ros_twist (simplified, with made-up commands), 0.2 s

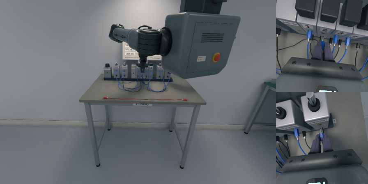R 505 -248 125, 46 -20 -87, -41 -91 0, 13. L 614 -2 128, 46 -20 -86, -40 -92 0, 12. Base. Camera -524 539 504, 82 -36 -44, -39 -92 2

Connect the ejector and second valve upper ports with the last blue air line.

right_twist: {linear: {x: 0.009, y: -0.005, z: -0.002}, angular: {x: -0.01, y: 0.02, z: 0.04}}
right_gripper: {position: 0.000}
left_twist: {linear: {x: 0.009, y: -0.003, z: -0.001}, angular: {x: 0.00, y: 0.00, z: 0.00}}
left_gripper: {position: 0.000}
cmd_vel: {linear: {x: 0.000, y: 0.000}, angular: {z: 0.00}}
